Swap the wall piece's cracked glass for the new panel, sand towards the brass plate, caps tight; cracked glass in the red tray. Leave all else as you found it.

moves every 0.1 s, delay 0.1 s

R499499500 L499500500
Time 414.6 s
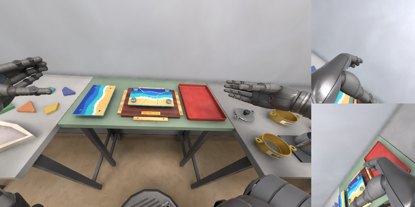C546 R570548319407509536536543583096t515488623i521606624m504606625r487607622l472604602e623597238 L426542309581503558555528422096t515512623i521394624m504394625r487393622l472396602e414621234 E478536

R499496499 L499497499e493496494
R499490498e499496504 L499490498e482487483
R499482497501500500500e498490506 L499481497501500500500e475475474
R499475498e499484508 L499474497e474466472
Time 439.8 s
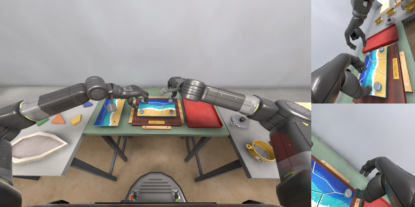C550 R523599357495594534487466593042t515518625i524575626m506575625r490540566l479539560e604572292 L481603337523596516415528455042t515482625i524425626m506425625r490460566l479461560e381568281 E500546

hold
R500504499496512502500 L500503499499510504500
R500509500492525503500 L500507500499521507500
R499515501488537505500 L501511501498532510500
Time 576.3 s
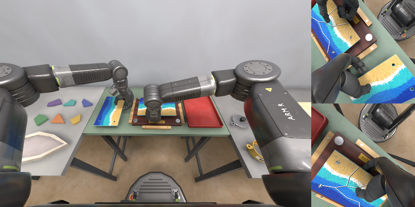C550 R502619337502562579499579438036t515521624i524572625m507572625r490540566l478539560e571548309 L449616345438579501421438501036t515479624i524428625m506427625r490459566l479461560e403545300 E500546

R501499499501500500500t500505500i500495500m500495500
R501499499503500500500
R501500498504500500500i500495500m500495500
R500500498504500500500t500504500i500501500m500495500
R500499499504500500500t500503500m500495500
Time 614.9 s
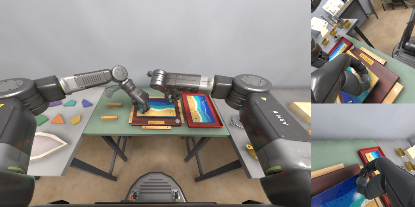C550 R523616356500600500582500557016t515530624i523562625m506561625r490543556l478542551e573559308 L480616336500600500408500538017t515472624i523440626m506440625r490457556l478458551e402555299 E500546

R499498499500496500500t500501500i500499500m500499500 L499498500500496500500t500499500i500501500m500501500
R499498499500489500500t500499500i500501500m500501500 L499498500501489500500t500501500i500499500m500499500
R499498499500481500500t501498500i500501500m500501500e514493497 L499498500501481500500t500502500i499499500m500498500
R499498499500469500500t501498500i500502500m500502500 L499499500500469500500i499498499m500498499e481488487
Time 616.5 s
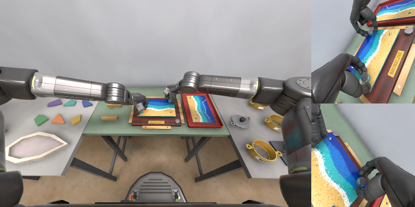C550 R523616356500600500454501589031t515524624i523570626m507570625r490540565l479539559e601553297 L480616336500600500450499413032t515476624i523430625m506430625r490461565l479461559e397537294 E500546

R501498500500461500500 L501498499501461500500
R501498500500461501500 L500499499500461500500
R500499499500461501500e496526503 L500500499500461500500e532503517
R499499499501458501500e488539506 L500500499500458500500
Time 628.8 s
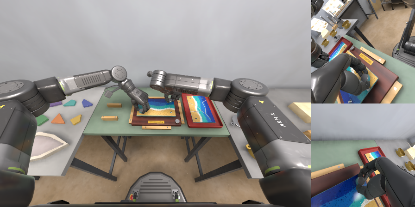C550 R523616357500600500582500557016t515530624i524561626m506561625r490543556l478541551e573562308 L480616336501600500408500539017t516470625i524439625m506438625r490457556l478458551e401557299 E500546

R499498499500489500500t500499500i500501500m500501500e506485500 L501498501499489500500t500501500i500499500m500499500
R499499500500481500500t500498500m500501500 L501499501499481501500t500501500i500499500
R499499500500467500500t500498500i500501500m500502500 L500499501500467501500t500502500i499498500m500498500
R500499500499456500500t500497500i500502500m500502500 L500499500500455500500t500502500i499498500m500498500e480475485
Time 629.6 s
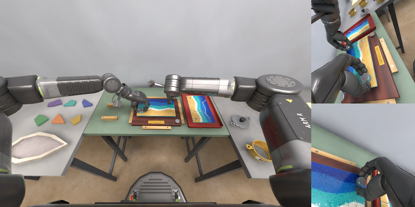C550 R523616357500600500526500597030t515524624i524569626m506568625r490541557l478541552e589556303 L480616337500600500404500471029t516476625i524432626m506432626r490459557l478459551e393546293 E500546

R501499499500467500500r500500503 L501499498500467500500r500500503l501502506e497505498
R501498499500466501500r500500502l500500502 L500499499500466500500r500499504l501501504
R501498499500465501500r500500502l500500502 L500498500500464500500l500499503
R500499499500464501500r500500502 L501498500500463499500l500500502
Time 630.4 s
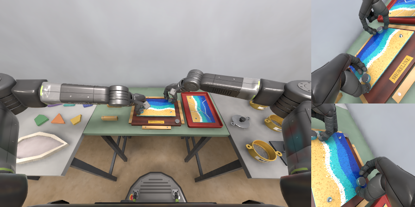C550 R523616357501600499436501577031t515524624i524570625m507570625r490540565l478539559e603555295 L480616337500600500469500405031t515476625i524430625m506430625r490459566l478461559e397549296 E500546

R500498500501460500500 L501499499500460501500
R499499499500456500500e484527508 L500499499500457501500
R499498499500453500500 L500499499499453500500
R500500498500449500500 L500500499499449500500e546501518
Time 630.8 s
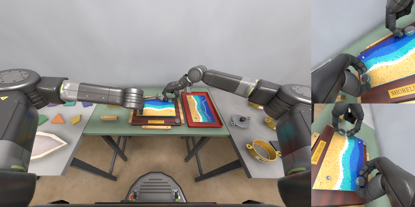C550 R523616357501600500405500532031t515524624i524570625m507570625r490540566l479539560e600561297 L480616337500600501524500403031t515476625i524430625m506430625r490460566l478461559e408550303 E500546

R499498499500445500500 L500500498499445501500e551484516
R499499498500443500500 L500500498499444501500e552472512
R499498498500446500500 L500498499500447501500e543483508
R499498498500464500500 L499498499500464501500
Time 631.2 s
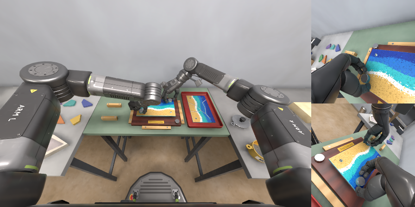C550 R523616357500600500407500463031t515524624i524570625m507570625r490540566l479539560e584565304 L480616337501600500581500442031t515476625i524430625m506430625r490460566l478461559e426547309 E500546

L499499498500484500500
hold
R500499498501499499500
R500499499
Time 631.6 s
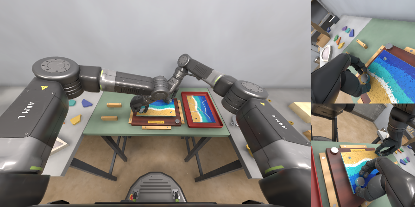C550 R523616356499600500423499436031t515524624i524570625m507570625r490540566l479539560e574564307 L480616336500600501596500471031t515476625i524430625m506430625r490460566l478461559e432546310 E500546

hold
hold
R500499499t500505500i500496500m500495500 Lt500493500i500505500m500504500
R500499499500501499500
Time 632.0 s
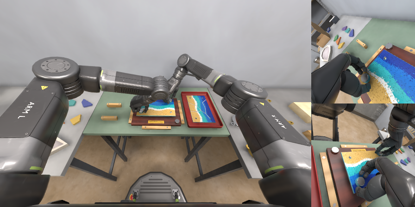C550 R523616356500600500424500435031t515524624i524570625m507570625r490540566l479539560e573564308 L480616336500600500596500471031t515476625i524430625m506430625r490460566l478461559e432546310 E500546

Ri500496500m500495500 L500498499i500506500m500504501
Rt500504500i500496500m500495500 L500498499499501500500t500499499i500506500m500504500
R500499499500501500500t500501500i500496500m500495500 L499499499499502500500i500506500m501505500
R500499499500504500500t500499500i500496500m500495500 L499499499500504500500i500501500m501506500
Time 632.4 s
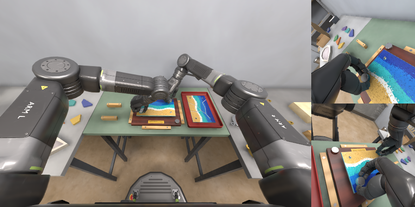C550 R523616357500600500423500436022t515528624i524565625m507564625r490540566l479539560e573564308 L480616336500600500595500470021t515471625i524436626m506434626r490460566l478461559e432546310 E500546

R500499498500510500500t500501500i499500500m500499499 L500499499501510500500t500497499i499502499m500501499
R500499498500519500500t501508498i499498499m499497498r500500499l500500499e523500494 L500499499500519500500t501489497i499505498m499502498r500500498l501500499e492492498
R501499499500534500500t501516496i499496498m499495497r500500497l500500497 L500499499500534500500t501485497i499507498m499504498r500500497l501500497
R501499499501547500500t502519494i499493498m499492497 L500499499500547500500t501487497m500504498
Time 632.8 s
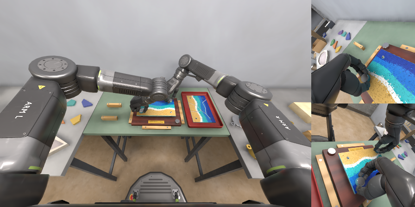C550 R523616356501600500416501446020t515528624i524563625m507562625r490540566l479539560e578564306 L480616336500600500591500458019t515471624i524438625m506437625r490460566l478461559e431544309 E500546

R500499498501554500500t503517495i499492498r500500497e551497478 L499498499500553500500t501487496m500505498r500500497e464486489
R499498498501554501500r500500497l501500498 L499498499500553500500t501485495i499507497m500506497r500500497l501499497
R499498498500550501500t503515496l501501498e533481483 L499498500501549499500t501483494i499508497m500507497e461490484
R499498499500544501500r500500497l501501498 L499498500501544499500t500483495r500500497
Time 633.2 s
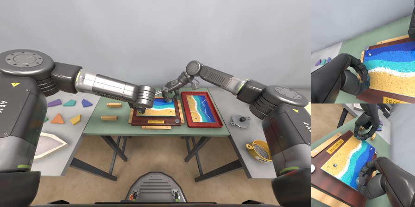C550 R523616357502600500401502510017t514531624i524563625m506562625r490540562l479539557e596563299 L480616336499600499544500410017t516470624i524438625m506437625r490460562l479461556e418539306 E500546

R499498499500541501500r500500497l500500498 L499498500500541499500r500500497l500500498
R499499499501539500500e506475496 L499498500500539500500l500500498e468497482
R499499498501538500500r500501497l500500498 L499498500500538499500
R499499498500538500500 L499498500501538499500r499499498l500499498e477496484
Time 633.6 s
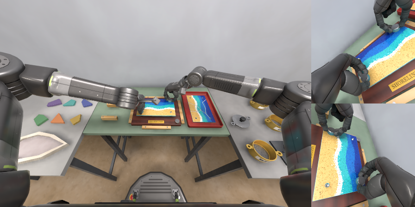C550 R523616357501600500422501563017t514531624i524563625m506562625r491540559l479540554e603554295 L480616336499600499488499401017t516470624i524439625m506437625r491460559l479460553e404538299 E500546

R499499499500540500500 L499498500500538499500
R499498499501541499500t504515495i498492497r499501499l500501498 L499498500500539499500e492482489
R499498499501539499500 L500498500500538499500i498508498r500498499l500499499
R499498499501533500500 L500498501500533499500
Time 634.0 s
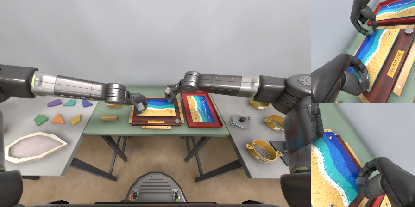C550 R523616357500600499464501593017t514531624i524563625m506562625r491541557l479540552e600551297 L480616336499600499440499420017t515469624i524439625m506437625r490459557l479459551e397534294 E500546

R499498500501528500500r500502499l500501499 L500498501500528499500e501495499
R499498500500525499500 L500498502501525499500e493516500
R499498500500526499500e478498511 L500498501500525499500e486536499
R499498500500530499500 L500498501500529500500e487551502
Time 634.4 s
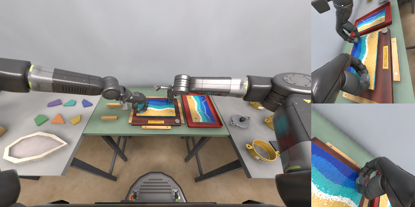C550 R523616357500600500504500600017t515530624i524563625m506561625r490543556l478542551e594552301 L480616336499600500413500451017t516470624i524439625m506437625r490458556l478458551e397532293 E500546

R499498500500536499500 L501498501500535500500e491558503
R499498500500540499500 L500498501500540499500
R499498500500547499500 L500498501499547499500
R500498500500549500500e457509512 L501498500499549500500
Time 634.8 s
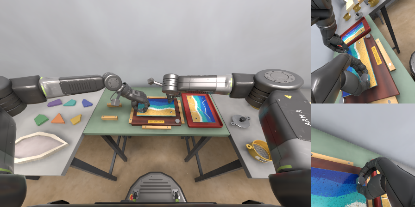C550 R523616357500600500548500588017t515530624i524563625m506561625r490543556l478542550e584553306 L480616336499600500400499493017t516469624i524438626m506437625r490458556l478458551e394551295 E500546

R500498499500535499500 L501498500500535499500t498484495r500499500
R500498499
hold
Rt502516495i499492498
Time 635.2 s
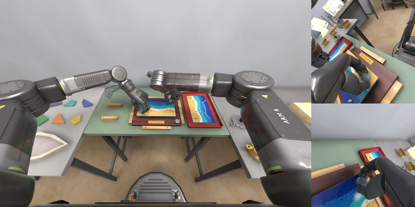C550 R523617356500600500582500557017t515530624i524563625m506561625r490543556l478542550e573556309 L480617336501600500408500539017t516469624i524438626m506437625r490457556l478458551e402557299 E500546

hold
Rt501508498i499496499m500497499 Lt499492498i499505499m500503499
R500498500500498500500t501500500i499500500m500499500 L502498500499498500500t501500500i500501500m500501500
R500498500500493500500t500499500i500501500m500501500 L501498500499492501500t500501500i500499500m500499500
R500499500500486500500t500498500i500501500m500501500 L501499500500485501500t500501500i500498500m500498500
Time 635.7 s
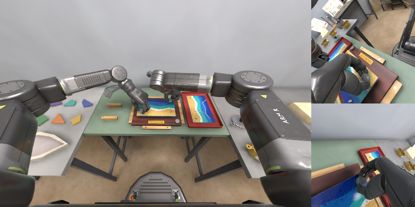C550 R523616357501600500582499557018t515530624i523564625m505562626r490543556l478542550e572556309 L480616337501600500408500539018t516470624i524438626m506436625r490457556l478458551e402557299 E500546

R500499500500474501500t500498500i500502500m500502500 L500499499500474501500t499501500i500497500m500497500
R500499499500460501500t500498500i500503500m500502500e533492491 L500499499500460500500t499502500i500498500m500497500
R501499498500454500500t500497500m500504499 L501499498500454500500t499505499i499494499m500496500r500502503l500501503e480475485
R501499497500458500500 L501498498500458499500t499504500r500503504
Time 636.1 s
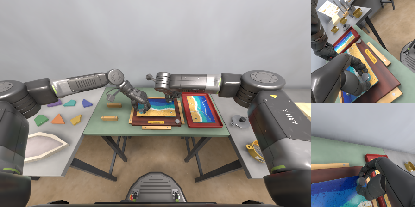C550 R523616357500600500559500581023t515527624i523566625m505564626r490543556l478542550e580554307 L480617337499600500400499506023t516472625i525434626m506434625r490457556l478458551e396554295 E500546

R501499498500464500500i500501500m500504500r500498502l500499502 L501498498500464499500i499497499r500502506l501502506
R501500499500467501500i500502500r500499504l500499503 L501499499500467500500i500499500l500501503
R501500500500467501500t501499500m501502500r500498507l501498506e524498488 L501499499500467500500m500499500r500500503e500489498
R501499500500467501500l500499503 L501499499500466500500r500500502l500500502
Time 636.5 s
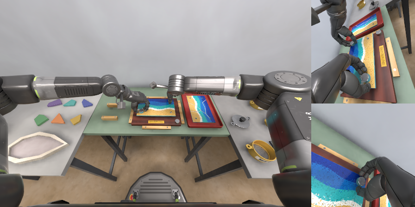C550 R523616357501600500510500599028t514525624i524568625m505569625r490542558l478541552e592552302 L480616337500600500410499456031t515476624i524430625m506431625r490460562l479460556e392544292 E500546

R501498499500466500500r500500504 L500499499500465500500r500500502
R500498499500465500500r500500502l500500502e516495490 L500498500500465500500r500500502
R501499499500463501500r500500502e512491492 L501498500501463500500r500500502l500500502
R501499499500462501500 L501498500501461500500r500500502
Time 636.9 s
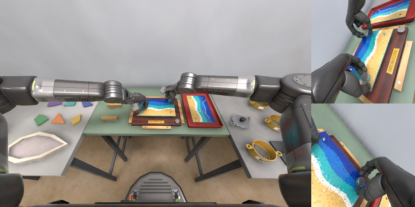C550 R523616357501600500464500593030t515524624i524569625m506570625r490541563l478540556e600551298 L480616336500600499440499420031t515476625i524430625m506430625r490460564l478460558e393545293 E500546

R501499499500463501500r500500502l500500502 L501500499500461500500
R500498500500463501500r500499501 L501499499500462500500l501500501
R500499500500463500500r500499501e499522501 L500499499500463500500
R499498500500461500500e493536504 L500499499500461501500
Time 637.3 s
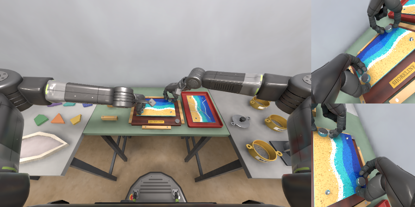C550 R523616357500600500424500565030t515524624i524569625m506570625r490541566l478540558e602550296 L480616337500600500487500401031t515476625i524430625m506430625r490460566l478461559e400548299 E500546

R499499499500457500500l501499501e485544506 L500500499500457501500
R500499498500452500500 L500500499500453501500
R501500498500448500500 L500499499499449500500e543504516
R499499499500445500500 L500500498499445500500e547487514
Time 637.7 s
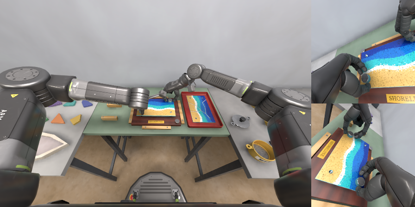C550 R523616357501600500401501513030t515524624i524569625m506570625r490540566l479539559e597565298 L480616337500600501543500410031t515476625i524430625m506430625r490460566l479461560e414550305 E500546

R498499499500444500500 L500499498499444501500e551473511
R499498499500450500500 L499499499500450501500e541480507
R500497499500468500500 L500498499500468501500
R500498499
